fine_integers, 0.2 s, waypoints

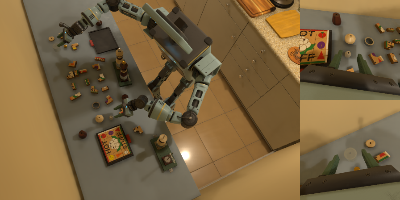R 643 -644 89, 67 -38 -64, -49 -87 1, 70. L 637 73 82, 66 -39 -64, -51 -86 0, 46. Base. Camera 953 581 1514, -35 -28 -90, -77 63 10
64298,-64438,8905,25689,-6717,12092,6970,63727,7324,8228,25686,-7040,11978,4575,0,0,0

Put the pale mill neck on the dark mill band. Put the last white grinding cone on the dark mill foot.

64399,-64417,8956,25687,-6735,12086,6970,63739,7326,8223,25685,-7039,11976,4575,0,10,1
